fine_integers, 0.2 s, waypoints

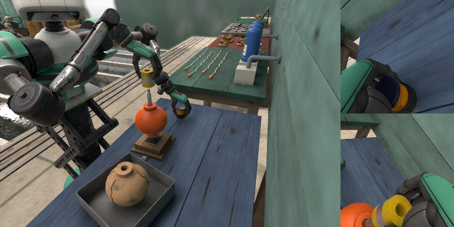R 430 81 1076, 0 1 -100, 82 58 1, 41, tips 15 17 124, 21 74 126, 4 72 126, -12 65 122, -28 67 109. L 439 330 767, 0 0 -100, -94 -33 0, 42, tips 15 -19 124, 21 -77 125, 4 -76 126, -12 -69 121, -27 -72 109. Base. Camera 868 -473 1335, -45 72 -53, 86 51 -3
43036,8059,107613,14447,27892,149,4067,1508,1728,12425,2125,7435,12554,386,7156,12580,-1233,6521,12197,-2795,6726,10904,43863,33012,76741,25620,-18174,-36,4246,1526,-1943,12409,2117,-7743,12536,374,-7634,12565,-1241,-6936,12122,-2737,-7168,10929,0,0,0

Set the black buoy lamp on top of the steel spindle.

42863,8148,107076,14385,28006,60,2621,1700,4617,11644,2025,5688,12156,465,5963,12193,-1236,6572,12200,-2788,6766,10902,43877,33021,79702,25598,-18178,-71,2773,1726,-4643,11709,2017,-5943,12236,474,-6334,12265,-1244,-6928,12125,-2732,-7151,10928,0,-12,-1
